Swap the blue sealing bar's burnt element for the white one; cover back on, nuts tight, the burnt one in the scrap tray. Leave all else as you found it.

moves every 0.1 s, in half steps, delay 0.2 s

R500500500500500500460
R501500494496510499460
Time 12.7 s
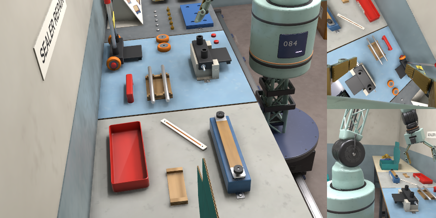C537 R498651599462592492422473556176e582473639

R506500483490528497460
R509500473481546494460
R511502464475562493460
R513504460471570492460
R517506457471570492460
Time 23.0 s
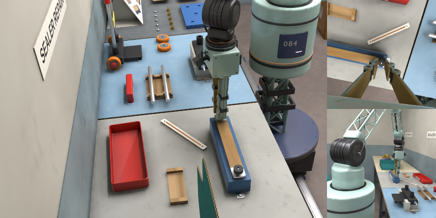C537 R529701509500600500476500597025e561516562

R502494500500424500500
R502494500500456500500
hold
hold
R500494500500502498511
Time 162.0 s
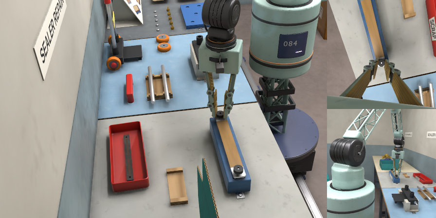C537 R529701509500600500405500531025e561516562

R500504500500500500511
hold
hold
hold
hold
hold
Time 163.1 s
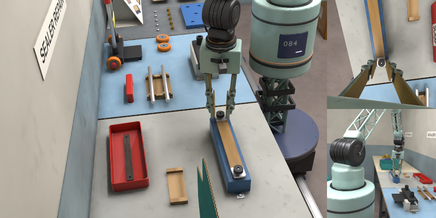C537 R529702509500600500401500513036e560516562

R500500500500418500500
R500500500500418500500
R500500500500416500500
R500498500500416500500
R500498500500418500500
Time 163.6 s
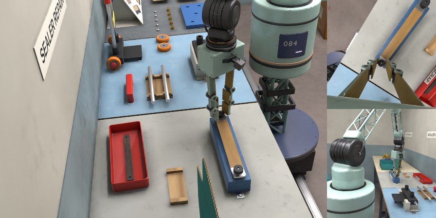C537 R529702509500600500419500441036e560516562

R500500500500416500500
R500502500500416500500
R500500500500416500500
R500498500500418500500
R500500500500418500500
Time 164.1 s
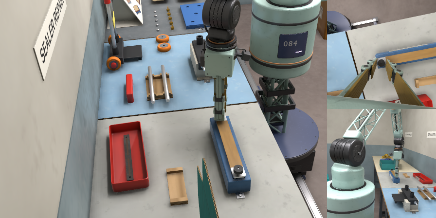C537 R529702509500600500483500402036e561516562

R500500500500416500500
R500500500500416500500
R500500500500416500500
R500500500500418500500
R500500500500418500500
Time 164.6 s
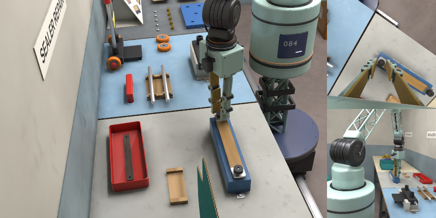C537 R529701509500600500556500417036e561516562

R500500500500416500500
R498500500500416500500
R500500500500418500500
R500498500500418500500
R500500500500418500500
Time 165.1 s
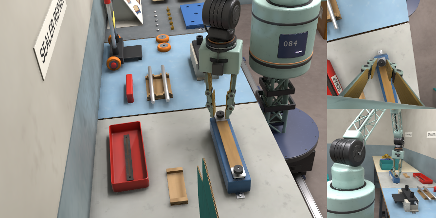C537 R529701509500600500598500479036e561516562

R500500500500416500500
R500500500500416500500
R500500500500416500500
R500500500500416500500
R500500500500418500500
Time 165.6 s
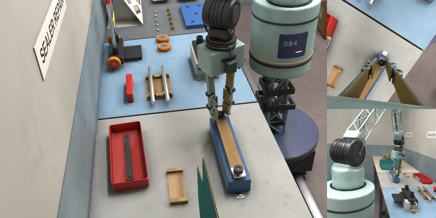C537 R529701509500600500585500552036e561516562

R500500500500418500500
R500500500500432500478
R500500500500464500500
hold
hold
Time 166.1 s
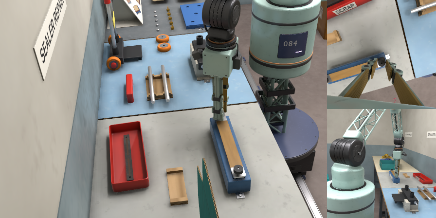C537 R529701509500600500533500594030e561516562

hold
hold
R500500498500516500500
R500500498500548500500
R500500498500574500500
R500500498500584500500
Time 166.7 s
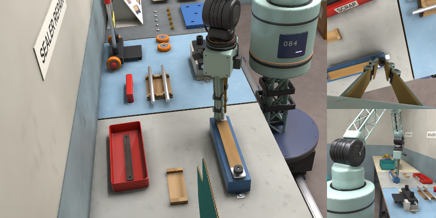C537 R529701509500600500536500593025e561516562

R500500498500584500500
R500500498500584500500
R500500498500586500500
R500500498500586500500
R500500498500584500500
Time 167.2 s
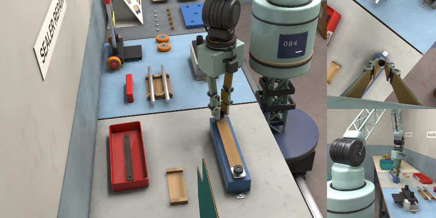C537 R529701509500600500588500547025e561516562

R500500498500584500500
R500500498500584500500
R500500498500586500500
R500500498500586500500
R500500498500584500500
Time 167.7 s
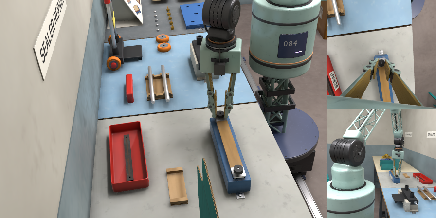C537 R529701509500600500596500473025e561516562

R500500498500584500500
R500500498500586500500
R500500498500586500500
R500500498500584500500
R500500498500584500500
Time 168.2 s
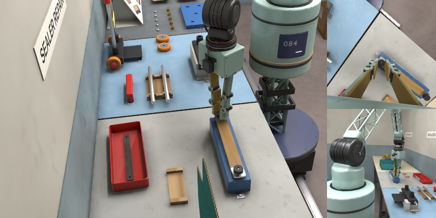C537 R529701509500600500551500414025e561516562

R500500498500586500500
R500500498500586500500
R500500498500584500500
R500500498500584500500
R500500498500586500500
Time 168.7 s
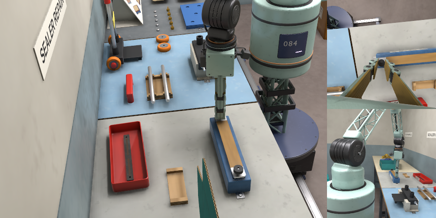C537 R529701509500600500477500403025e560516562

R500500498500586500500
R500500498500586500500
R500500498500584500500
R500500498500584500500
R500500498500584500500
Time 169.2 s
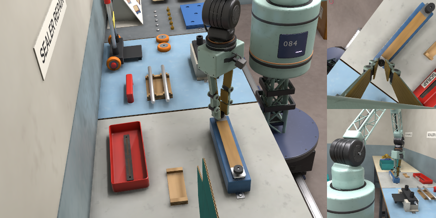C537 R529701509500600500416500446025e561516562

R500500498500584500500
R500500498500584500500
R500500498500564500500
R500500498500532500500
hold
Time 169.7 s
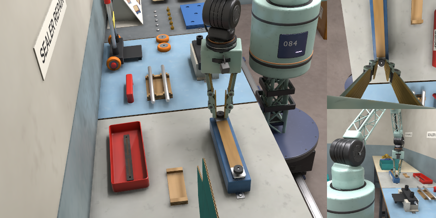C537 R529702509500600500402500519025e561516562

hold
R500500498500500500511
hold
hold
hold
hold
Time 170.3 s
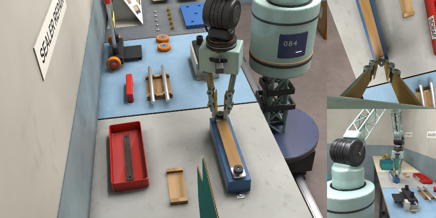C537 R529702509500600500405500532026e561516562

hold
R500500502500492500500
R500500502500462500500
R500500500500434500500
R500500500500420500500
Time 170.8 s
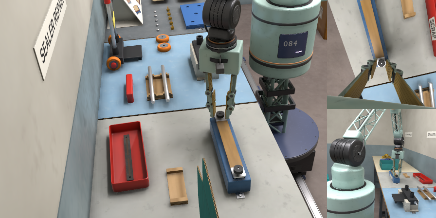C537 R529702509500600500404500527036e561516562

R500500500500416500500
R500500500500416500500
R500500500500416500500
R500500500500416500500
R500500500500416500500
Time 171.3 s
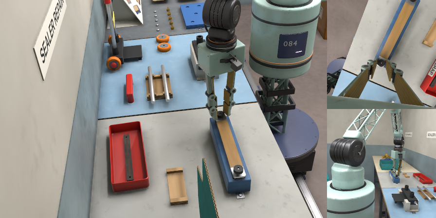C537 R529702509500600500410500456036e561516562

R500500500500418500500
R500500500500418500500
R500500500500416500500
R500500500500416500500
R500500500500416500500
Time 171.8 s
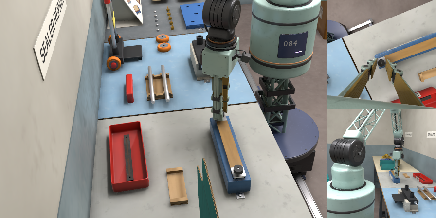C537 R529701509500600500466500406036e561516562

R500500500500416500500
R500500500500418500500
R500500500500418500500
R498500500500418500500
R498500500500416500500
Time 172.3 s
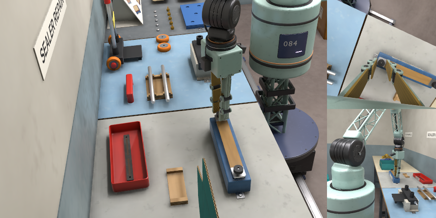C537 R529701509500600500541500409036e561516562

R500500500500416500500
R502500500500416502500
R500500500500418502500
R500500500500418500500
R500500500500416500500
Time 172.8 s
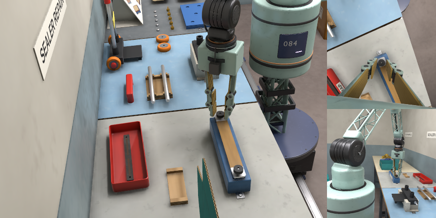C537 R529702509500600500593500463036e561516562

R500500500500416500500
R500500500500416500500
R500500500500418500500
R500500500500418500500
R500500500500416500500
